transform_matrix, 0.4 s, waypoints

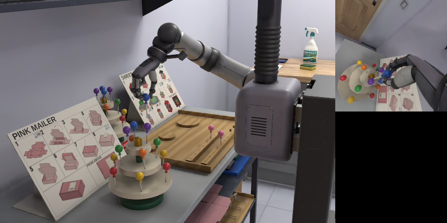R 397 69 352, 0 -1 -100, 56 83 -1, 18, tips 13 24 104, 20 55 105, 6 54 105, -8 36 46. Base. Camera -163 1025 676, 43 -84 -32, -90 -44 -3
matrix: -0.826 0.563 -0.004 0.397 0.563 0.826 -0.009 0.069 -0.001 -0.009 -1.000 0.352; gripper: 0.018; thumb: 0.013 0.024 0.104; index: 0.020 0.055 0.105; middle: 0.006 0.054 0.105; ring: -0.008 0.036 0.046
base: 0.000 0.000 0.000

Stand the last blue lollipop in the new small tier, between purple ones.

matrix: -0.841 0.541 -0.001 0.404 0.541 0.841 0.003 0.108 0.002 0.002 -1.000 0.307; gripper: 0.003; thumb: 0.015 0.043 0.097; index: 0.019 0.043 0.102; middle: 0.005 0.045 0.101
